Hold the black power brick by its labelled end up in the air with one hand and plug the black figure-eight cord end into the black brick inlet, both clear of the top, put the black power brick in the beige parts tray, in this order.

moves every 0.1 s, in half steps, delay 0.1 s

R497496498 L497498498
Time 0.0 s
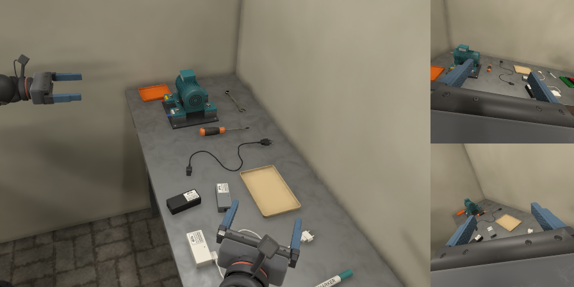C540 R535631358532507594595502468110e489667190 L410640483596507526526499404110e239679474

R497492498 L497492498
R498480499e505482504 L498480499e502484501
R498466499e505464504 L498464499e502468501
R497454498e503452502 L497452498e502456501
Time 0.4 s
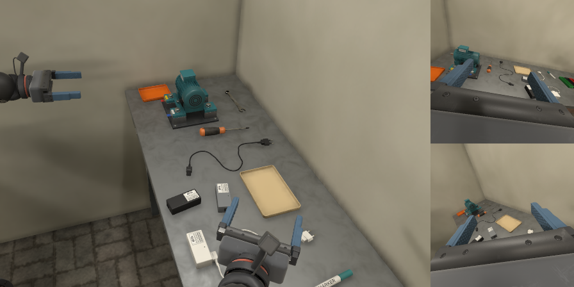C540 R535628358532507594595502468110e489665190 L410637483596507526526499404110e240677474

R497446498e509456504 L496448499e503458502
R498448499e511458506 L497450500e503458502
R498450499e508454503 L498452499e503456502
R497460498e503458502 L498460499e502462501
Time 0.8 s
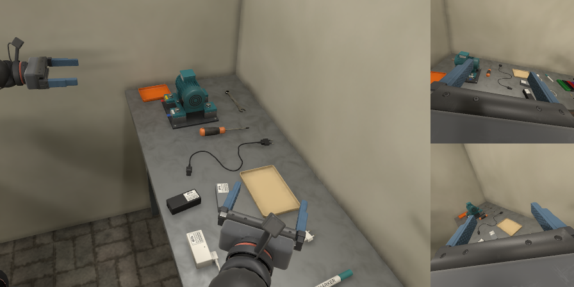C540 R535618358532507594595502468110e490656191 L410627483596507526526499404110e240667474

R496458499e505458504 L497460498e500462500
R496454499e505454504 L497454498e502458501
R497458498e505458504 L496458499e502464501
R497470498e503468502 L497474500e500474500
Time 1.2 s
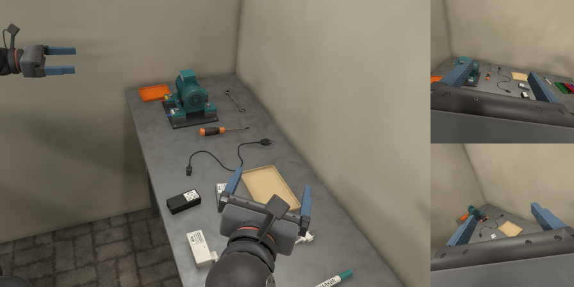C540 R535610358532507594595502468110e489646191 L410619483596507526526499404110e240658474

Re502476501 L497486500e501482498
hold
L497498498
hold
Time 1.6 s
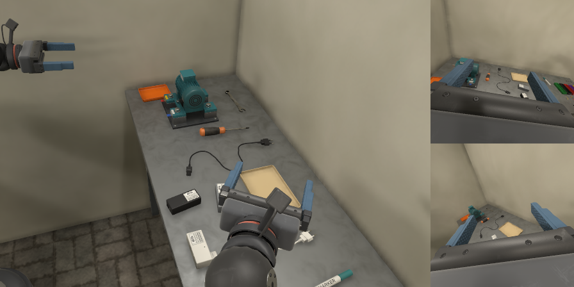C540 R535606358532507594595502468110e489641190 L410616483596507526526499404110e239654474

hold
R503514517497494500462 L521510498500500500460
R507536538494486501500 L548528496501500498460
R513556557492478501500 L570546497500500500460
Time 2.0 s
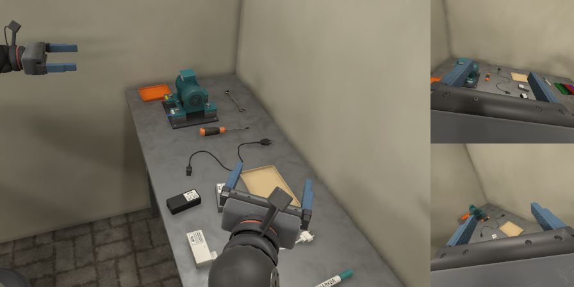C540 R535609361529509595596502471102e490641191 L414617482596507526526499403100e242655475

R510566564489474502500e579518551 L577554497500500500460
R503566567486472502500e586536559 L581556495500500500472
R494562565484468501500e585534560 L582558493
R488558560484466501500e582530568 L582558493
